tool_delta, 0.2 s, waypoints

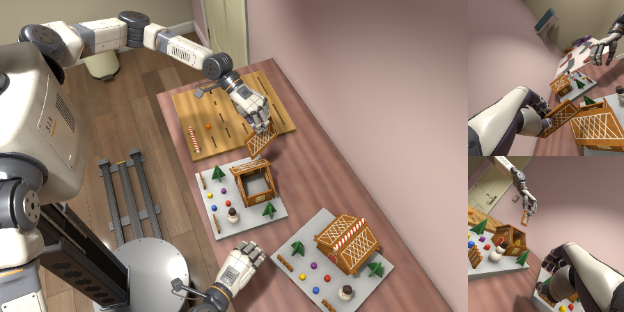R -33 959 360, 38 74 56, 43 -67 61, 30, tips 15 24 124, 21 69 126, 4 69 125, -12 70 122, -27 72 109. L 11 847 709, 29 92 -28, -62 40 67, 1, tips 16 -40 125, 22 -58 125, 5 -56 124, -10 -40 66, -22 -39 60. Base. Camera 1070, -6 81 59, 100 7 0

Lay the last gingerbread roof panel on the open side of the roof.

R500500500500500500501t500499500i500499500r500501500l500500500 L525480510508507517499t499491497i500504499m500506497r500500500l500500500 B500500500
